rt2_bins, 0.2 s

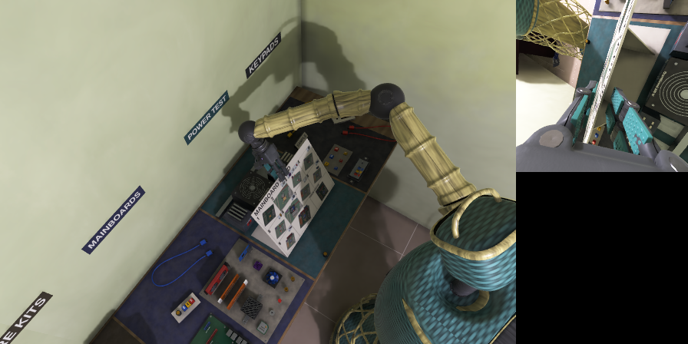R 747 7 267, -49 -15 -86, 82 25 -51, 26. Base. Camera 122 444 1513, 47 -25 -85, -63 -77 -11

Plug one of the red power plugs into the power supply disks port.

0 123 127 118 128 128 128 195 128 128 128
